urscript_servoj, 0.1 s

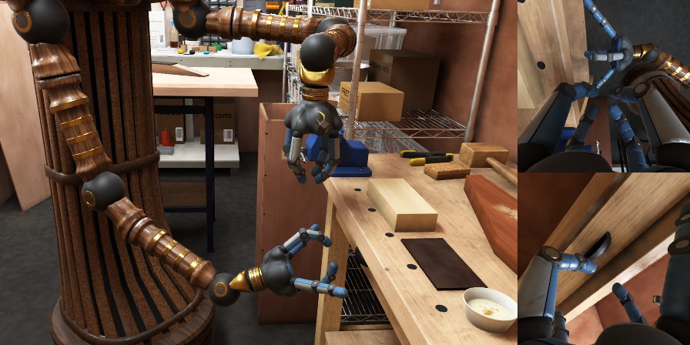R joints -22 12 10 58 138 -50 -141, 761 81 765, 67 66 34, -24 -24 94, 49, tips 0 -31 163, 146 0 157, 0 37 166, -144 0 160. L joints 33 86 -92 101 -94 89 -22, 672 84 953, 0 0 -100, 0 -100 0, 34, tips 0 27 179, 27 0 179, 0 -27 179, -27 0 179. Torso joints 303. Camera 1217 -748 1334, -60 71 -36, 76 65 3
servoj([-0.3921, 0.2131, 0.1726, 1.0137, 2.4135, -0.8783, -2.4562]) # right
rq_move(192) # right
set_thumb([0.000, -0.031, 0.163]) # right
set_index([0.146, 0.000, 0.157]) # right
set_middle([0.000, 0.037, 0.166]) # right
set_ring([-0.144, 0.000, 0.160]) # right
servoj([0.5817, 1.5043, -1.6045, 1.7695, -1.6443, 1.5491, -0.3814]) # left
rq_move(210) # left
set_thumb([0.000, 0.027, 0.179]) # left
set_index([0.027, 0.000, 0.179]) # left
set_middle([0.000, -0.027, 0.179]) # left
set_ring([-0.027, 0.000, 0.179]) # left
set_torso([0.303])

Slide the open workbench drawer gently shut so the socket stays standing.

servoj([-0.3707, 0.1456, 0.1786, 1.0967, 2.3910, -0.8921, -2.4145]) # right
rq_move(198) # right
set_thumb([0.000, -0.031, 0.162]) # right
set_index([0.145, 0.000, 0.157]) # right
set_middle([0.000, 0.031, 0.163]) # right
set_ring([-0.147, 0.000, 0.157]) # right
servoj([0.5814, 1.5043, -1.6048, 1.7687, -1.6445, 1.5491, -0.3818]) # left
set_thumb([0.000, 0.028, 0.178]) # left
set_index([0.028, 0.000, 0.179]) # left
set_ring([-0.027, 0.000, 0.178]) # left
